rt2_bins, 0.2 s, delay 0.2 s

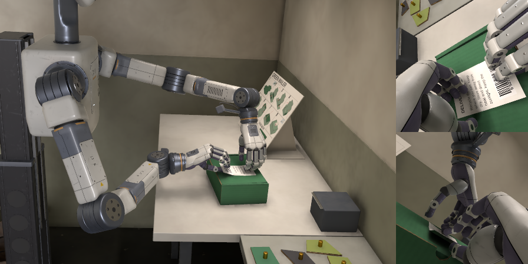R 550 -12 95, 84 10 -53, 53 7 85, 16, tips 16 30 124, 21 61 126, 5 61 125, -13 60 121, -28 60 109. L 628 20 93, -6 21 -98, -28 94 21, 40, tips 15 -19 124, 21 -73 125, 4 -74 125, -12 -76 122, -28 -78 110. Base. Camera 348 -1442 745, 7 93 -35, 100 -6 5

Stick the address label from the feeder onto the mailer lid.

0 128 128 128 128 128 128 178 128 128 128 128 128 128 128 128 128 128 128 128 128 128 128 128 128 128 128 128 128 137 128 128 128 127 127 128 128 127 128 128 128 128 128 128 128 128 128 128
